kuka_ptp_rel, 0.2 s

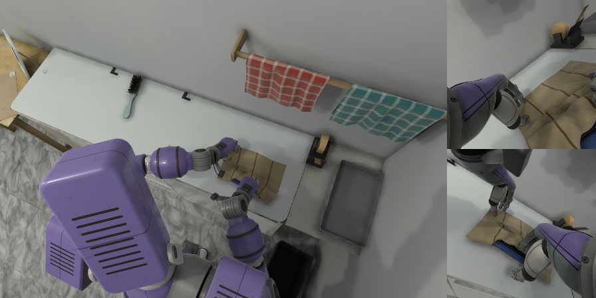R joints 17 18 -35 123 -12 -84 47, 379 -81 834, 1 5 -100, 99 -14 0, 45, tips 15 17 125, 21 77 126, 4 77 125, -12 78 121. L joints 60 31 -71 99 13 -56 62, 503 23 833, 10 -12 -99, -96 24 -13, 25, tips 15 -27 124, 21 -67 125, 4 -67 125, -12 -68 121. Torso joints 484. Base. Camera 144 -190 1965, 30 21 -93, 39 -92 -8

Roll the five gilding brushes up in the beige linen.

R: PTP_REL {A1 0.15, A2 -0.54, A3 -0.31, A4 -0.76, A5 -0.71, A6 -0.33, A7 0.19}
L: PTP_REL {A1 0.41, A2 0.18, A3 -0.50, A4 -1.27, A5 3.45, A6 1.94, A7 -2.22}
